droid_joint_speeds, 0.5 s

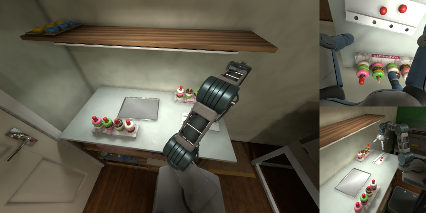R joints -41 78 22 83 -19 66 -70, 580 -110 185, 19 2 -98, 61 78 14, 112, tips 0 -64 158, 124 0 138, 0 68 157, -124 0 138. Torso joints 588. Base. Camera 17 174 707, 66 9 -75, 14 -99 0

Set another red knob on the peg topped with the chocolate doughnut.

[-0.25, 0.39, -0.04, 0.58, 0.07, -0.38, -0.76, 0.58, 0.000, 0.038, 0.000, 0.000, 0.000, 0.000, 0.000, -0.038, 0.001, 0.000, 0.000, 0.000, 0.000, 0.000, 0.000, 0.000]
